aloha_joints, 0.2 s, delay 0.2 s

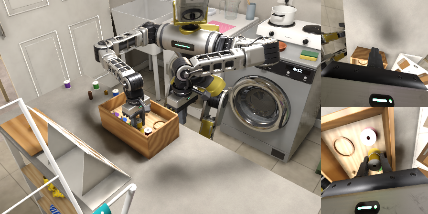R joints 93 12 -93 79 93 -88 -11, 477 -8 99, 0 0 -100, 98 -21 0, 31. L joints 121 39 -113 92 113 -86 -54, 473 197 202, 0 0 -100, 98 -20 0, 0. Torso joints 391. Base. Camera 1171 576 852, -67 -45 -59, -53 85 -5
[2.103, 0.683, -1.980, 1.605, 1.972, -1.505, -0.950, 0.00, 1.620, 0.209, -1.631, 1.377, 1.626, -1.529, -0.198, 0.28, 0.391, 0.000, 0.000, 0.000]

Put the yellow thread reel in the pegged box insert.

[2.103, 0.683, -1.980, 1.605, 1.972, -1.505, -0.950, 0.00, 1.610, 0.208, -1.636, 1.375, 1.618, -1.522, -0.198, 0.23, 0.391, 0.000, 0.000, 0.000]
